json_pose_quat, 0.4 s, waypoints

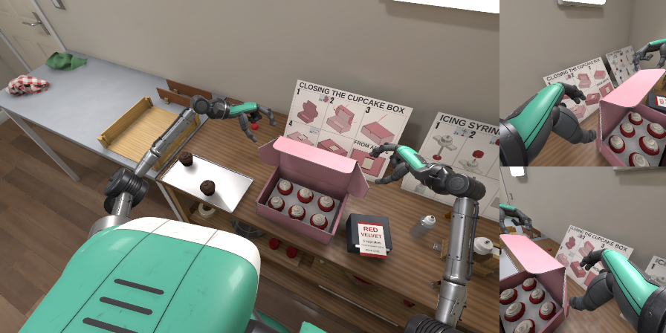R 604 -213 269, 0 59 -81, 88 39 28, 67, tips 15 6 124, 24 88 126, 7 87 125, -10 40 66, -21 39 60. L 601 153 271, 0 -59 -80, -88 38 -28, 67, tips 15 -6 125, 24 -87 126, 6 -88 125, -10 -40 66, -21 -39 60. Base. Camera 32 -150 913, 51 33 -79, 47 -88 -7
{"right": {"position": [0.604, -0.213, 0.269], "rotation": [0.156, -0.483, -0.819, -0.266], "gripper": 0.067, "thumb": [0.015, 0.006, 0.124], "index": [0.024, 0.088, 0.126], "middle": [0.007, 0.087, 0.125], "ring": [-0.010, 0.040, 0.066], "little": [-0.021, 0.039, 0.060]}, "left": {"position": [0.601, 0.153, 0.271], "rotation": [0.160, 0.488, -0.815, 0.269], "gripper": 0.067, "thumb": [0.015, -0.006, 0.125], "index": [0.024, -0.087, 0.126], "middle": [0.006, -0.088, 0.125], "ring": [-0.010, -0.040, 0.066], "little": [-0.021, -0.039, 0.060]}, "base": [0.000, 0.000, 0.000]}

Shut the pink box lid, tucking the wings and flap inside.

{"right": {"position": [0.621, -0.199, 0.269], "rotation": [0.146, -0.283, -0.933, -0.170], "index": [0.024, 0.088, 0.125], "ring": [-0.010, 0.040, 0.065], "little": [-0.021, 0.040, 0.059]}, "left": {"position": [0.619, 0.140, 0.271], "rotation": [0.149, 0.288, -0.930, 0.174], "gripper": 0.066, "index": [0.024, -0.088, 0.126], "middle": [0.006, -0.087, 0.126], "little": [-0.022, -0.040, 0.059]}}
